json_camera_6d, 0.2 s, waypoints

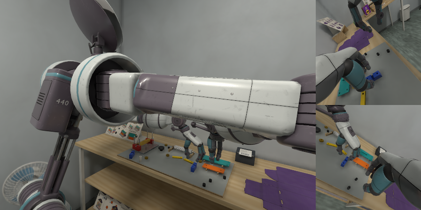R 285 272 819, -4 99 14, 56 -9 82, 29, tips 21 33 153, 30 83 155, 6 82 154. L 221 330 1006, -5 99 14, -87 -11 48, 40, tips 22 -28 153, 30 -88 155, 6 -88 155. Camera 550, 4 -99 -14
{"right": {"position": [0.285, 0.272, 0.819], "rotation": [-0.828, -0.115, 0.549, 0.559, -0.091, 0.824], "gripper": 0.029, "thumb": [0.021, 0.033, 0.153], "index": [0.030, 0.083, 0.155], "middle": [0.006, 0.082, 0.154]}, "left": {"position": [0.221, 0.330, 1.006], "rotation": [-0.485, 0.100, -0.869, -0.873, -0.109, 0.475], "gripper": 0.040, "thumb": [0.022, -0.028, 0.153], "index": [0.030, -0.088, 0.155], "middle": [0.006, -0.088, 0.155]}}

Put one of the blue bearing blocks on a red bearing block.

{"right": {"position": [0.284, 0.272, 0.819], "rotation": [-0.828, -0.115, 0.548, 0.559, -0.092, 0.824], "gripper": 0.029, "thumb": [0.021, 0.033, 0.153], "index": [0.030, 0.084, 0.155], "middle": [0.006, 0.082, 0.154]}, "left": {"position": [0.228, 0.342, 1.000], "rotation": [-0.478, 0.105, -0.872, -0.878, -0.100, 0.469], "gripper": 0.040, "thumb": [0.022, -0.028, 0.153], "index": [0.030, -0.088, 0.155], "middle": [0.006, -0.088, 0.155]}}
